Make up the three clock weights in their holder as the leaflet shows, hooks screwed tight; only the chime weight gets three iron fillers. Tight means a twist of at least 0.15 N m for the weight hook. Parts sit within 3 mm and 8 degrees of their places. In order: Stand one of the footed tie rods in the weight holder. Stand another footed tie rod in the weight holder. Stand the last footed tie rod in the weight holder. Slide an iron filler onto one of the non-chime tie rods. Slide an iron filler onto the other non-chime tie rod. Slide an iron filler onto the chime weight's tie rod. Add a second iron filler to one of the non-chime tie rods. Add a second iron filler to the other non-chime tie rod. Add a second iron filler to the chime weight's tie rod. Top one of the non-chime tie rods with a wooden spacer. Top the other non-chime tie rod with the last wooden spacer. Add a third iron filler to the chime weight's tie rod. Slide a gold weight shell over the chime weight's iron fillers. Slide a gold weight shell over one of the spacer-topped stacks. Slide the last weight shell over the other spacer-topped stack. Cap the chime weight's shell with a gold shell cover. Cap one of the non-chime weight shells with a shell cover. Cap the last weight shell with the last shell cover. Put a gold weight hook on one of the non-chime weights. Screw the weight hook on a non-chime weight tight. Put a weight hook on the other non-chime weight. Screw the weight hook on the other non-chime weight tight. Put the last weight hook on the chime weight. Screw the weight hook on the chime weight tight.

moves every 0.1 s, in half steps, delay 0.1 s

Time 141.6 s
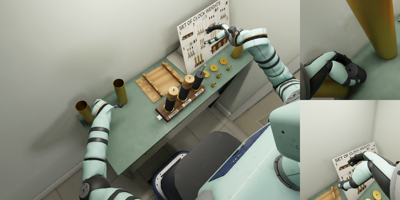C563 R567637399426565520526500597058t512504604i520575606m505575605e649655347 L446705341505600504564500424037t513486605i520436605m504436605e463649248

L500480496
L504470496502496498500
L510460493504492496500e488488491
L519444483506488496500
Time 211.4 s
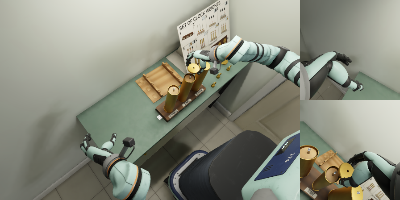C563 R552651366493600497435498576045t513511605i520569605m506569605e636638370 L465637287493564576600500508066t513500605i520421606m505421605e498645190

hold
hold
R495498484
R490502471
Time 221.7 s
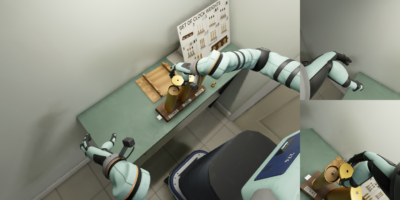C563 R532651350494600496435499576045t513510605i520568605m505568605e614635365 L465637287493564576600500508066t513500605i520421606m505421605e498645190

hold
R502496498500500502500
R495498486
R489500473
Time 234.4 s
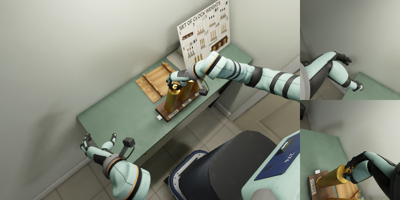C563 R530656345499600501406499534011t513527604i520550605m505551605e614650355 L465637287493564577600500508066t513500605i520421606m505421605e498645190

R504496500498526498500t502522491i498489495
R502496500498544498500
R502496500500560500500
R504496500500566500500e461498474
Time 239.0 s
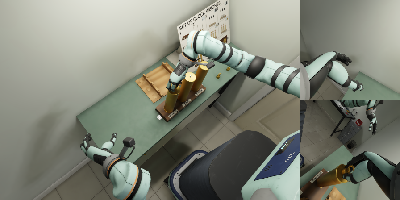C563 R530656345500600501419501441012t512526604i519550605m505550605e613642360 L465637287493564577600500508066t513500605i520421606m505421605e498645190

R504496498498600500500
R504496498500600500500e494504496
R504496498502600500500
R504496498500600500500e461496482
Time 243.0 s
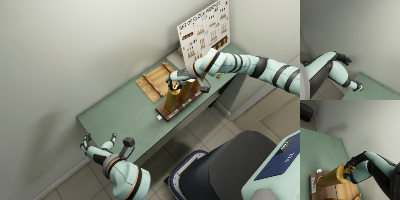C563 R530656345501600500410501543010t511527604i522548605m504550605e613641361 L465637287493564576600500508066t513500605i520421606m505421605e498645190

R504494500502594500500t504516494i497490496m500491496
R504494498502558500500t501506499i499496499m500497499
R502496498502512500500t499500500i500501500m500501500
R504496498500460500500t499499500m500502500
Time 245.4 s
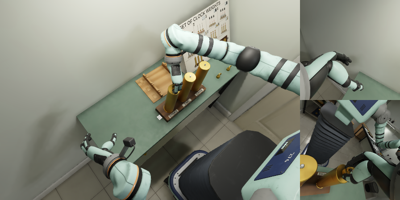C563 R530656345500600500513500401012t513526604i520550605m506551605e594624356 L465637287493564576600500508066t513500605i520421606m505421605e498645190

R504496500500564498500t501516495i499493497m499491496
R504496500500592500500e563556526
R504496500500598502500t501517494m500491496
R504496500500600502500t502519493i498492497m500490495
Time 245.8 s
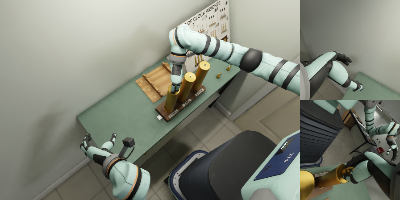C563 R530656345501600501472501404011t512526604i520550605m505550605e603631360 L465637287493564577600500508066t513500605i520421606m505421605e498645190

R504496500500600500500t503521492i498491497m500488495e557540511
R504496498500600500500t503522492m499487494
R504496498500600502500
R504496500500598502500e520512503
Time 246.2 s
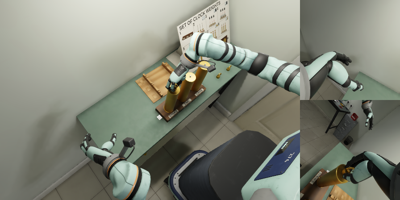C563 R530656345501600501408501460011t512527604i520549605m504551605e618640364 L465637287493564577600500508066t513500605i520421606m505421605e498645190

R504496500500598502500
R502496498500600500500i497489496m501488494
R502496498500600500500e465492488
R502496500500600500500
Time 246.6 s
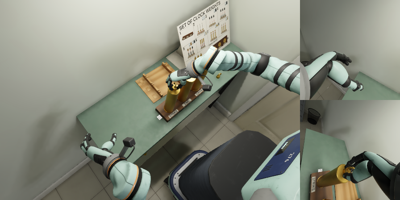C563 R530656345500600500406501535010t512528604i520550605m504550605e615640363 L465637287493564576600500508066t513500605i520421606m505421605e498645190

R502496498500600500500
R502494498502576500500t501511496i499494498m500494497
R502496498502534500500t499500500i500499500m499500500
R504496500500486498500t500499500i500501500m500501500
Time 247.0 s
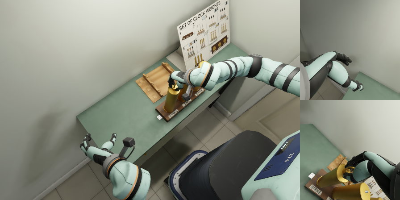C563 R530656345499600500442500582011t512527604i520551605m504550605e606638359 L465637287493564576600500508066t513500605i520421606m505421605e498645190

R504496500500438498500t501499500i500502500m500501500
R504498500500412500500t501499500i500502500m500502500
R504498500500404500500t500498500i500503500m500503500
R504496500500402500500t500494500i500507500m501507500
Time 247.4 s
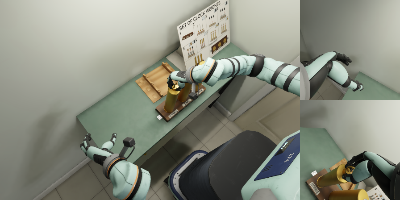C563 R530656345500600500417500555016t513525604i521553606m504553606e612639362 L465637287493564577600500508066t513500605i520421606m505421605e498645190

R502496500500400500500i499507500e528508506
R502498500498400502500t500496500i499504500m501504500
R502498500498402502500t500499500
R502498500500404500500i500499500e472490496
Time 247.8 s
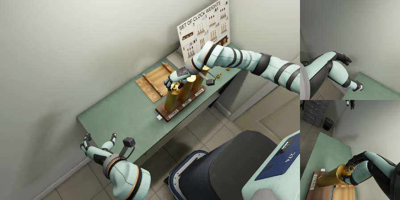C563 R530656345500600500404501474028t512519604i520560606m505559606e618639364 L465637287493564577600500508066t513500605i520421606m505421605e498645190

R502498500498404500500
R502496500498402500500t500505500i500494500m500494500
R502496500500402500500
R502496498500404500500t500505500i500494500m500494500
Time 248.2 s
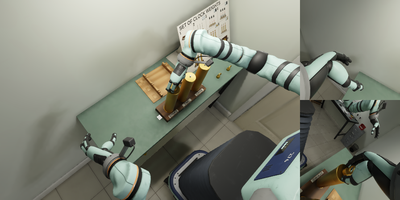C563 R530656345500600500448500415022t512522604i520557606m505557606e607633362 L465637287493564576600500508066t513500605i520421606m505421605e498645190

R504496498500404500500t500504500i500494500m500494500
R504496498502426500500t500504500i500494500m500494500
R502496498502466500500t500499500i500494499m500499499
R504496500t500506499i499497499m500497498
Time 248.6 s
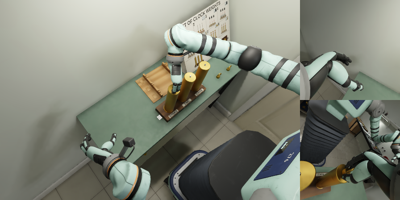C563 R530656345500600499503499400014t513524605i520551606m505551606e596625358 L465637287493564576600500508066t513500605i520421606m505421605e498645190

Rt500515495i499494497m500494496
Rt501520493i498492496m500492496
Rt501518494
R504496498500506500500i498491497m500491496
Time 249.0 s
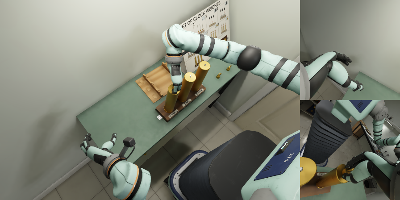C563 R530656345500600500507500400012t513526604i520550605m505551605e596624357 L465637287493564576600500508066t513500605i520421606m505421605e498645190

R504496498500542500500e527530510
R504496498500582500500
R504496500500598500500t502518493m499490496
R504496500500598502500t503521492i498490497m499489496
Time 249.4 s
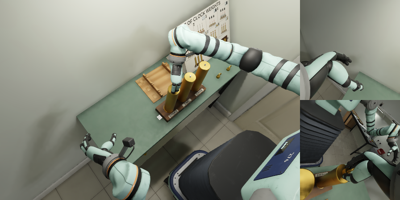C563 R530656345501600500465500406012t512526604i520549605m506551605e606633362 L465637287493564577600500508066t513500605i520421606m505421605e498645190

R504496500500598502500t503523491i498489496m499488495e559538515
R504496500500600500500t503523490m499487494
R504496500500600500500i498488495e538518508
R504496500500600502500
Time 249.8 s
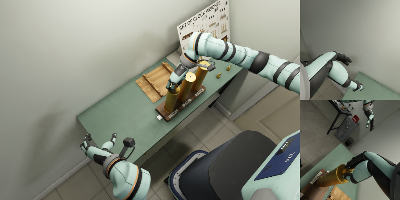C563 R530656345501600500410501456011t512527604i520549605m505551605e618639364 L465637287493564577600500508066t513500605i520421606m505421605e498645190

R504496500500600502500e504502500
R504496500500600500500
R502496498500600500500
R502496498502600500500
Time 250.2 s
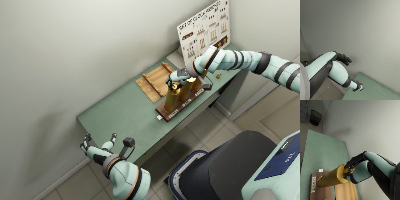C563 R530656345500600499403500522010t511527604i521549605m505551605e618639364 L465637287493564577600500508066t513500605i520421606m505421605e498645190

R504494500502600498500t505523491
R504494500500592498500t504517494i497492497m500490496
R502494500502556498500t501506498i499497499m500496498e459486482
R504494498502510498500t499500500i500501500m500501500
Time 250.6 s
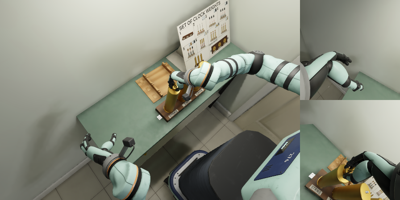C563 R530656345499600499448500585011t512527604i521549605m505551606e605634360 L465637287493564576600500508066t513500605i520421606m505421605e498645190

R506496498500460498500t499499500m500502500
R504496500500422498500t500499500i500501500m500502500
R504496500500406500500t500498500i500501500m500502500
R504498500500402502500t500495500i500506500m500505500
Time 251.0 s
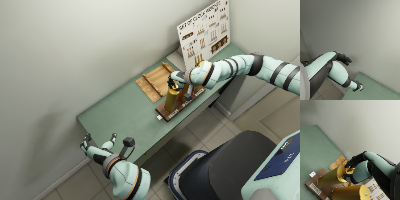C563 R530656345501600500421501561016t511525604i521552606m505554606e613638363 L465637287493564576600500508066t513500605i520421606m505421605e498645190

R502498500500400502500t501494500i500508499m500506500
R502498500500400500500t501496500i499507499
R502498500498402500500i499503499m501502499e506502502
R502498502498402500500i499500500
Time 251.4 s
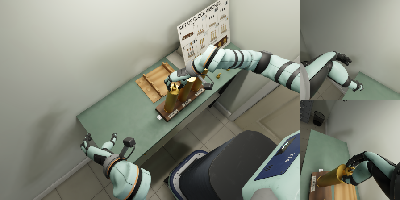C563 R530656345501600501401501490028t512519604i521560605m505559606e618639365 L465637287493564577600500508066t513500605i520421606m505421605e498645190

R502496500498402502500
R502496500498402502500t501503500m500498500e457480488
R504498500500402500500t501505500i500496500m500496500
R504496498500404500500
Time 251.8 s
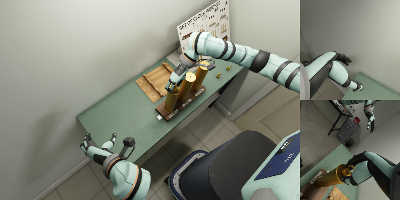C563 R530656345500600500428500430027t512520604i520559605m505559605e613636364 L465637287493564576600500508066t513500605i520421606m505421605e498645190

R502496498500404500500t500504500i500496500m500496500
R502496498500410500500t500503500i500496500m500496500
R502496498502446500500t500501500i500496500m500496500
R502496500502482500500t500498500i500496500m500496500
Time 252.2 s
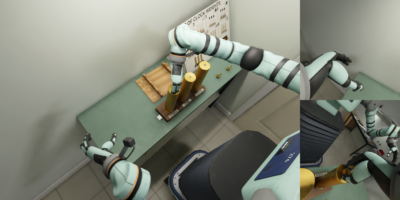C563 R530656345500600499498499400017t513524604i520554605m505553605e598625358 L465637287493564576600500508066t513500605i520421606m505421605e498645190

Ri500496500m500496500
Rt499500500i500499500m500501500
R504498500t500510498i499497499m500497498
Rt501519494i498493497m499493496
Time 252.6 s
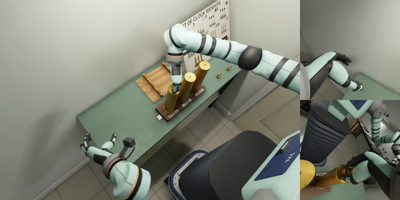C563 R530656345500600499501499400016t513523604i520551605m505552605e597625358 L465637287493564577600500508066t513500605i520421606m505421605e498645190

R504498500t502521493i498491497m499491496
R504498500t501515495i499493497m500493497
Ri499492497m500492497
hold
Ri499493498
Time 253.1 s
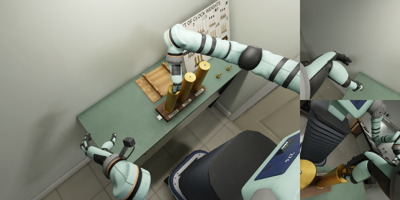C563 R530656345500600500501500400012t513526604i520551605m505551605e597625358 L465637287493564577600500508066t513500605i520421606m505421605e498645190

hold
R504498500500522500500
R504498500500564500500e545540521
R504498500502592500500t501516495
R504498500500600500500
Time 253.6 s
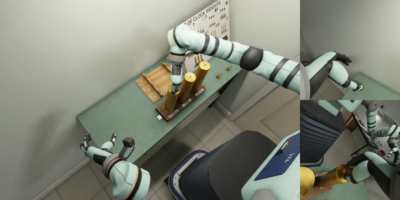C563 R530656345500600500478500402012t513526604i520550605m505551605e602629360 L465637287493564577600500508066t513500605i520421606m505421605e498645190

R504498502500600500500t502518493i498492497m500490496e563540516
R504498500500600502500t503520492i498491496m500489495
R504498500500600502500t503521492i498490496m499488495
R504498500500600502500e526510505
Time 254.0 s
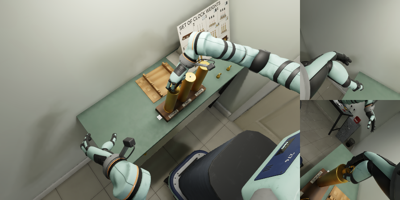C563 R530656345501600501416501445011t512527604i520550605m506551605e616637365 L465637287493564577600500508066t513500605i520421606m505421605e498645190

R504498500500600502500
R504496500500600500500
R504496500500600500500e468490492
R502498500500600500500
